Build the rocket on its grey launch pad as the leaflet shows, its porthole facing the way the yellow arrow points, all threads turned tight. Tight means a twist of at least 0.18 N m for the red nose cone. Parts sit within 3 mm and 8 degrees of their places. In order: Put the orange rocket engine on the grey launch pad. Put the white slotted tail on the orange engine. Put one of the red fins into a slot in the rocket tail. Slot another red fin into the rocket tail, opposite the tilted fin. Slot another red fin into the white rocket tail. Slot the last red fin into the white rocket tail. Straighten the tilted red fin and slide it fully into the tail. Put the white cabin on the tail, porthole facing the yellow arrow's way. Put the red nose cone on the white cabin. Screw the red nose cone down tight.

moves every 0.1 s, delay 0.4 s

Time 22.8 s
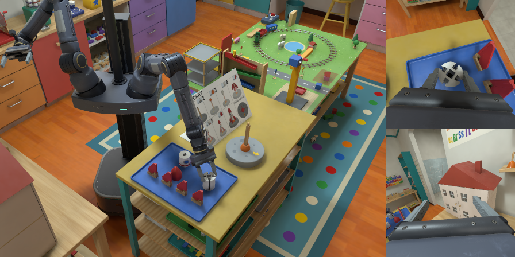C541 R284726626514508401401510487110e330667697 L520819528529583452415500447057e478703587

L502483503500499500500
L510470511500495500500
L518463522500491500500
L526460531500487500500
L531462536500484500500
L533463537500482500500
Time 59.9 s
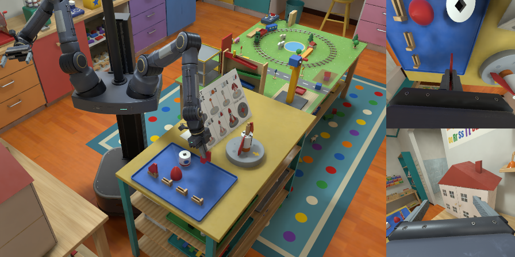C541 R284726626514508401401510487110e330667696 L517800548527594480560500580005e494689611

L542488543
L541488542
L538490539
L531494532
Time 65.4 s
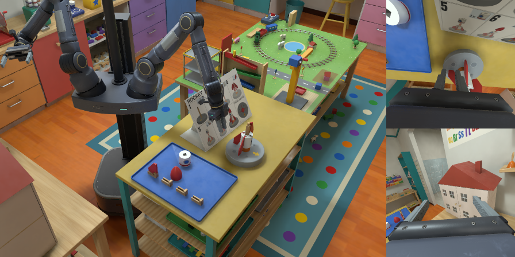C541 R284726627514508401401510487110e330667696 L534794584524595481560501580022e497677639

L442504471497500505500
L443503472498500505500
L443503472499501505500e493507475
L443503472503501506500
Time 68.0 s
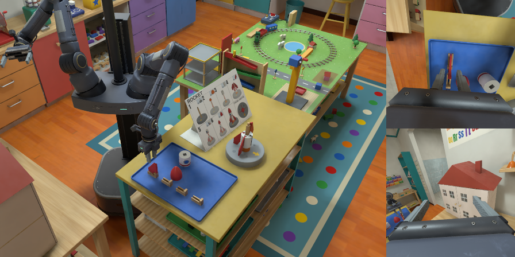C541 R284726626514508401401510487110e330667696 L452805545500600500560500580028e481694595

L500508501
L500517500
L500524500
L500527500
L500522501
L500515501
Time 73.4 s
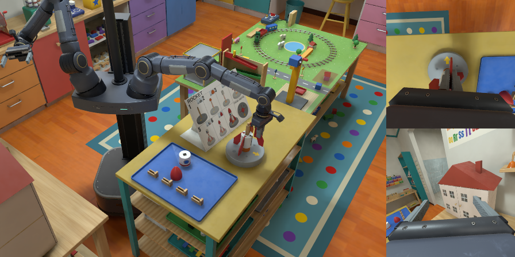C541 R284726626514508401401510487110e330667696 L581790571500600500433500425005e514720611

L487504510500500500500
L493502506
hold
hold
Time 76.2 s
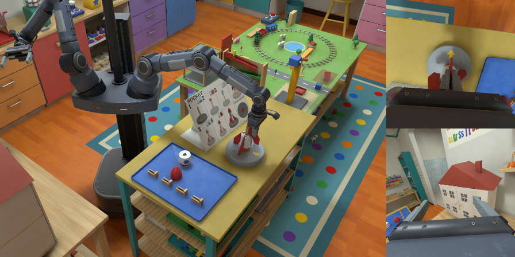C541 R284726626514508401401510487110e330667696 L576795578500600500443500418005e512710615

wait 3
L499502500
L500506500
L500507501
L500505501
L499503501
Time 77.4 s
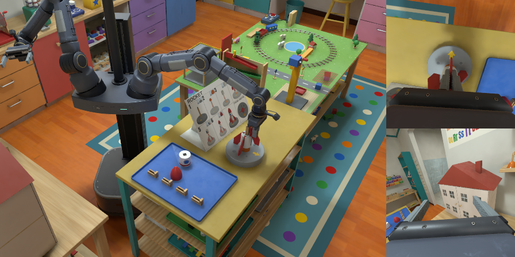C541 R284726626514508401401510487110e330667696 L576796578500600500443500418005e512711615

L500526500
L500526500
L499520501
L499513501500500500517
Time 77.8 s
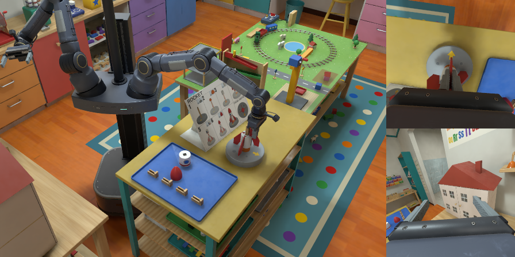C541 R284726627514508401401510487110e330667696 L576799578500600500442500418005e513711615

L500505500
hold
L499501500
hold
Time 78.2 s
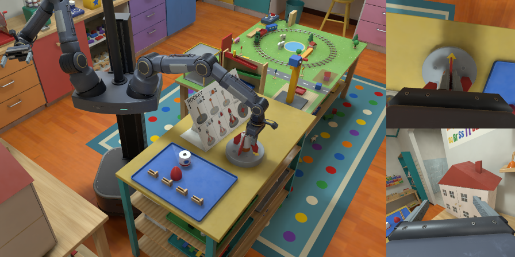C541 R284726626514508401401510487110e330667696 L576810578500600500443500418005e514718613

hold
hold
hold
hold
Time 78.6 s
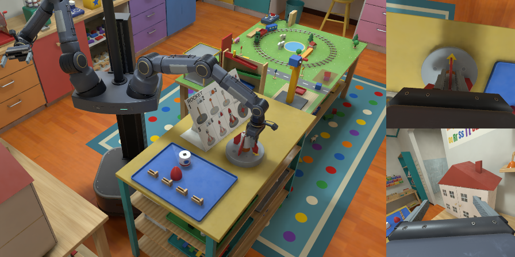C541 R284726626514508401401510487110e330667696 L576811578500600500443500418022e515719613

hold
L499489500
L499478500
L499466501
L500457501
L500448501500499500500
L499445502500497501500
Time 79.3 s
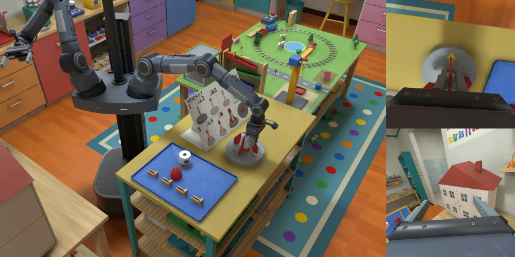C541 R284726626514508401401510487110e330667696 L576808578500600500443500418022e514718613

L499452505501492501500
L499465507501486502500
L499481510501479504500
L499491513502473505503
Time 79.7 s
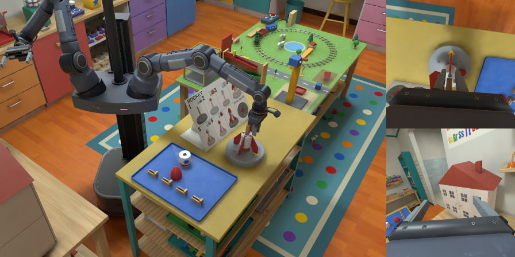C541 R284726626514508401401510487110e330667696 L576789578500600500443500418022e512709615

L499498514502470506500
L498500514501469506500
L499501514500468505500
L499501513499469505504
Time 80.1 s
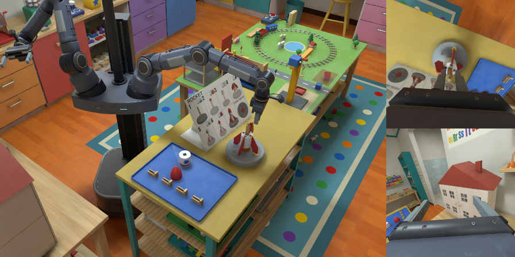C541 R284726626514508401401510487110e330667696 L576775582495600501467500406022e510704617

L499501514499469505500
L499500513498468505505
L499500512497469505500
L500501512497470505500
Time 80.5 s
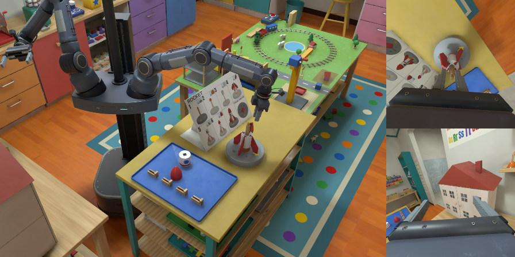C541 R284726626514508401401510487110e330667696 L576776587487599498514500401022e513706619

L500500511497473504500e500491514
L500501508498479503500e499492512
L500507506498485502500
L499514504498489501500
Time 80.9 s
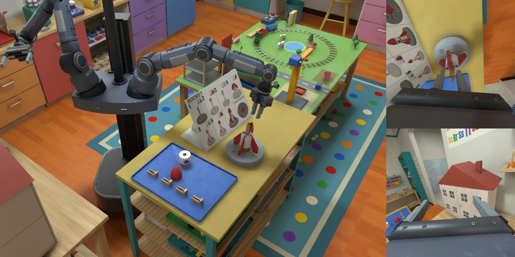C541 R284726627514508401401510487110e330667696 L576776593482598487558500419027e513703624

L499516502
L499514501500498500500
L499508500
hold
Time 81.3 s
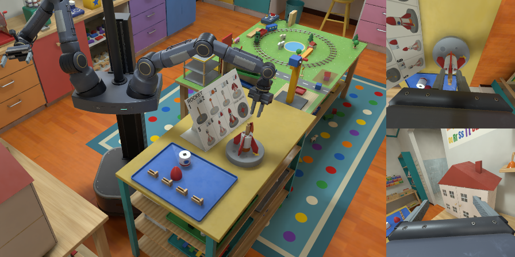C541 R284726627514508401401510487110e330667696 L576779596483596478580500439027e514700629

hold
hold
hold
hold
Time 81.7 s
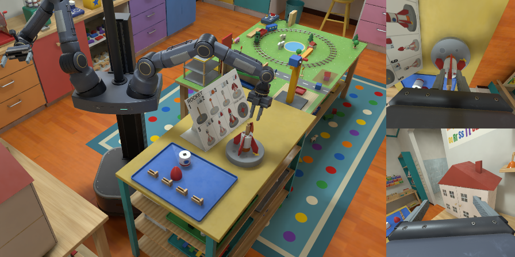C541 R284726627514508401401510487110e330667696 L576784596484596478582500442027e514701629

hold
L498507498
L497516496
L495523494
L495525494
L495522495
L497514496
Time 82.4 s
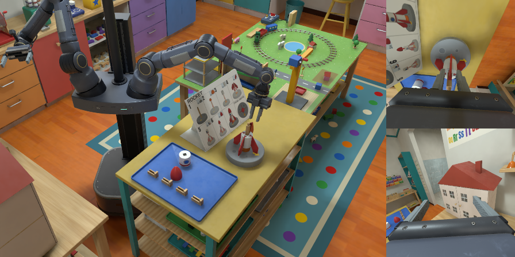C541 R284726627514508401401510487110e330667696 L576787596484596478582500442027e514702629

L498507498
L498501500
hold
L499498501500500500473
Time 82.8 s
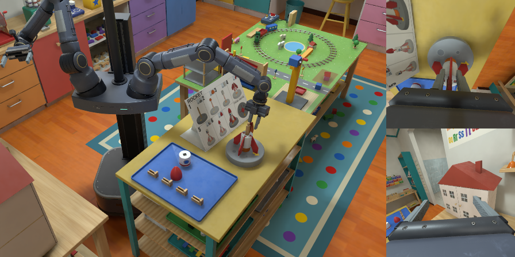C541 R284726627514508401401510487110e330667696 L574797593484596478582500442027e516706627

hold
L500499500
hold
hold
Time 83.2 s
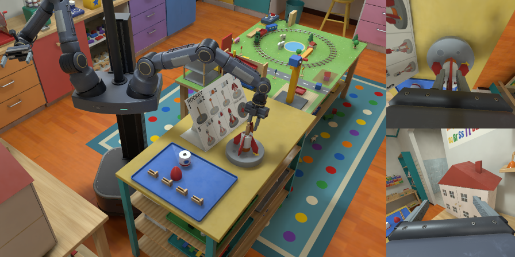C541 R284726627514508401401510487110e330667696 L574798593484596478582500442027e516706627

hold
hold
hold
hold
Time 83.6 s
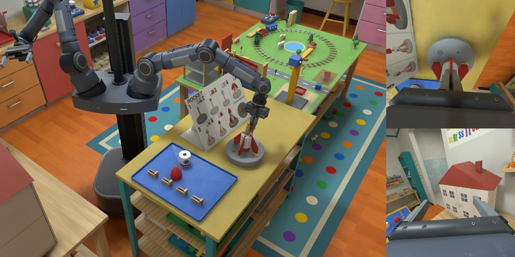C541 R284726627514508401401510487110e330667696 L574798593484596478582500442005e516707627

hold
L499499500502500498500
L499498500504500497500
L499497500506500495500
L499497500508500494500
L499497500509500494500
L499497499509500494500
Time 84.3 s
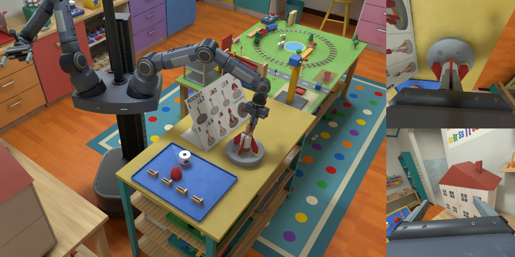C541 R284726627514508401401510487110e330667696 L574798593485597480581500442005e516706626

L499498499507500494500
L499499500506500495500
L499500500504500497500
L499503500502500499500
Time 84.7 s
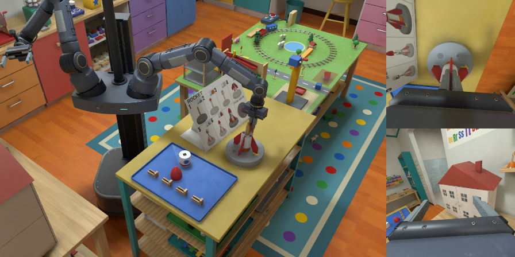C541 R284726627514508401401510487110e330667696 L574797593494599491582500442005e512703622

L500505501
L500505500
L499502500
hold
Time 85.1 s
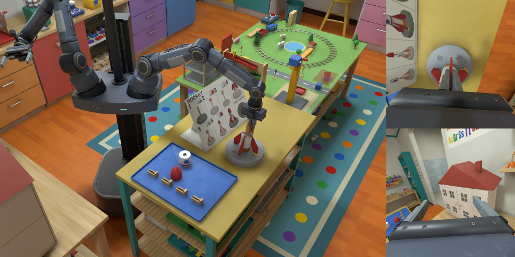C541 R284726626514508401401510487110e330667696 L573797592500600499581500442005e509701618

hold
hold
L500508501
L500516501
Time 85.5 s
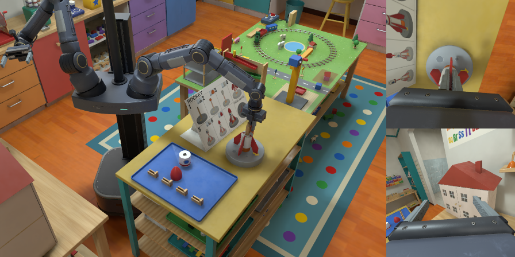C541 R284726626514508401401510487110e330667696 L573799593500600499581500442005e509702617

L499521500
L499521500
L499517500
L499510500500500499517
L499504500
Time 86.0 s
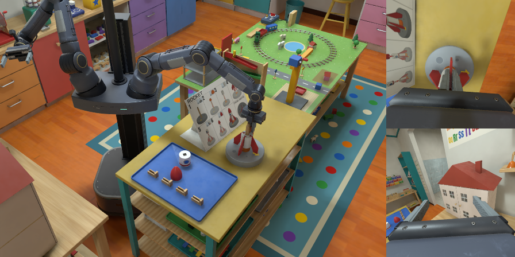C541 R284726627514508401401510487110e330667696 L574802593499600499582500442005e510705617

hold
hold
hold
hold
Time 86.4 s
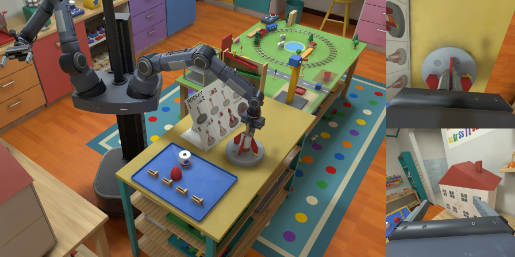C541 R284726626514508401401510487110e330667696 L574810593500600500582500442005e512709615

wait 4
L500489501
L500478501
L499465500
L498458499500501500500
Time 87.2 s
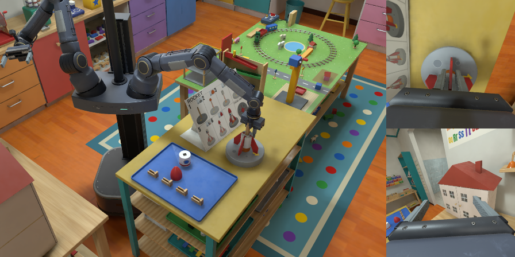C541 R284726627514508401401510487110e330667696 L573810593500600500581500442022e512709615

L494458494499505496500
L489465486498510492510
L479482474496518487500
L471499464494524483518
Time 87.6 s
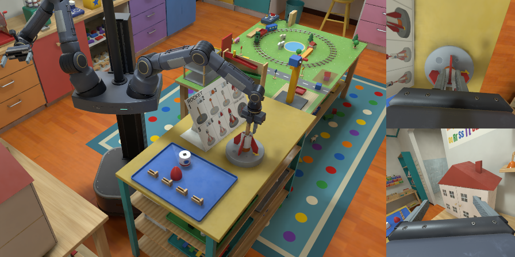C541 R284726626514508401401510487110e330667696 L574799592500600499581499442022e510704616

L464508458494528484500
L460510458496531486508
L456512462499532489500
L455512470502530493508
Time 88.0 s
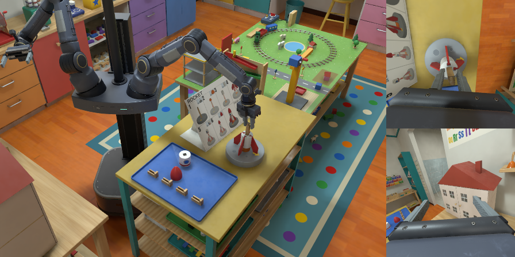C541 R284726627514508401401510487110e330667696 L567788584515599493566485427037e501690618

L452513476504530496500
L451513483506530496508
L447513489506531496500
L445513495507531496508
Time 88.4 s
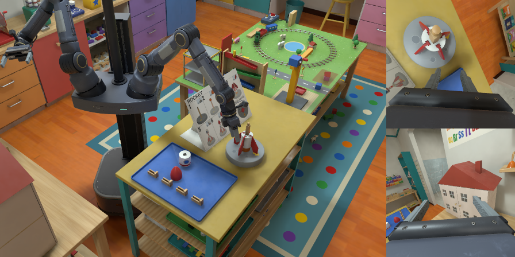C541 R284726626514508401401510487110e330667696 L549793566527594478522472406055e492683616

L445513502509530495500
L444514508509530494506
L443513512507530493500
L445513514505528493500
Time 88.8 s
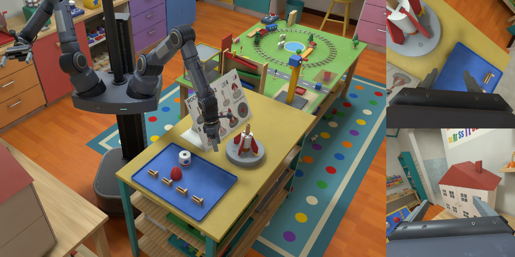C541 R284726626514508401401510487110e330667696 L526799560522594475475481405071e487681613

L457515512502522494500
L470517508499516496500
L483517505499509498500
L494515503
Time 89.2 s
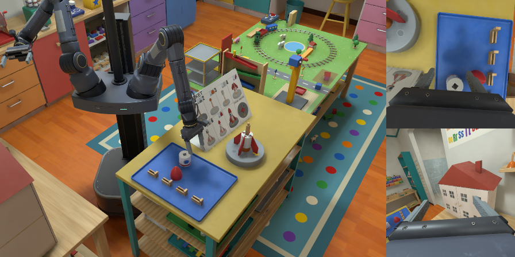C541 R284726626514508401401510487110e330667696 L501805563520595477433496426078e476679607

L499509501500501500500
hold
hold
hold
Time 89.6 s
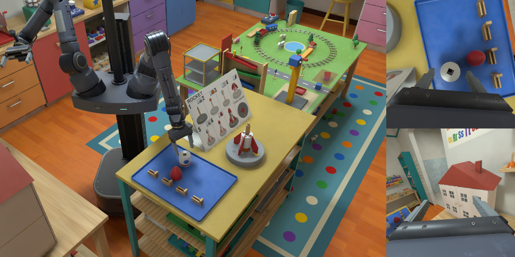C541 R284727626514508401401510487110e330667696 L490813566520594473419500441078e461682597

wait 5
L501500501
hold
hold
hold
L500506500
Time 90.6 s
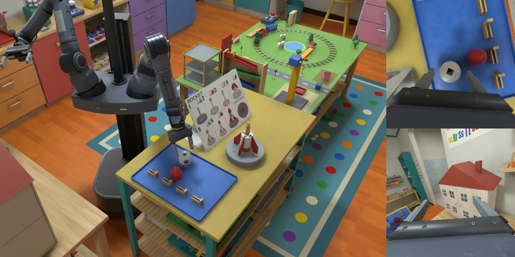C541 R284726626514508401401510487110e330667696 L490814566520594472419500441078e460684594

L501513500e496513487
L502519499500499500500e496519483
L502520499500499500460e497520483
L501517499500500500460e498517486
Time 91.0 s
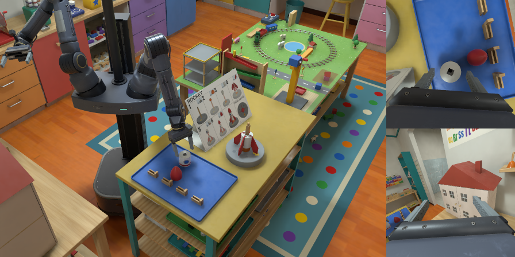C541 R284726626514508401401510487110e330667696 L490814566520594472419500441078e460684594

L501512499499500500460e499512491
Le500507496
L500501501500500500460
L500499501500500500460
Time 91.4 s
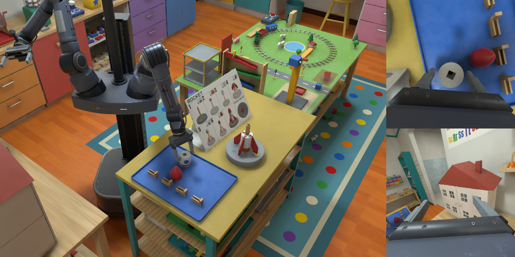C541 R284726626514508401401510487110e330667696 L490823566520594473419500441078e459691588

L500499501500500500490
L500499501500500500490
L500499500500500500490
hold
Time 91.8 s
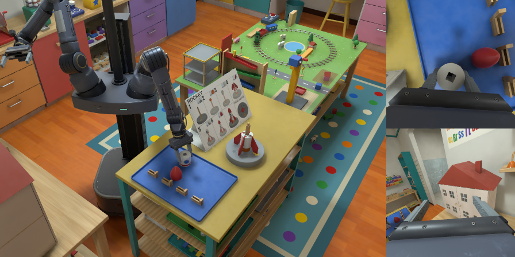C541 R284726626514508401401510487110e330667696 L491825566521594472420500441057e459694585

hold
L500500501
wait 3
L501490501
L504480502
L516470504500496500500
L530464507500493500500
L542462510500490501500
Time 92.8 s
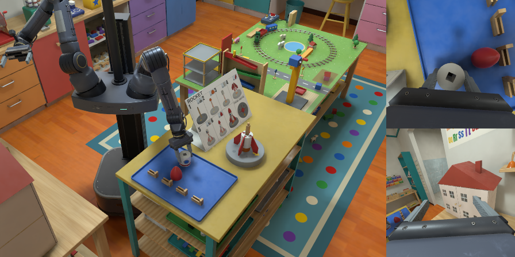C541 R284726626514508401401510487110e330667696 L491825565521594472420500441057e459694585

L549463512500488500500
L552463513500488500500
L551464512500488500500
L552463512500487500500
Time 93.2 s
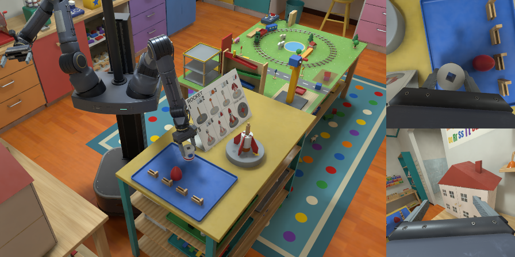C541 R284727626514508401401510487110e330667696 L497813567522594474423500436057e467683597

L551464512500488500500
L551464513499488499500
L551463513499487499500
L551463512500487500500
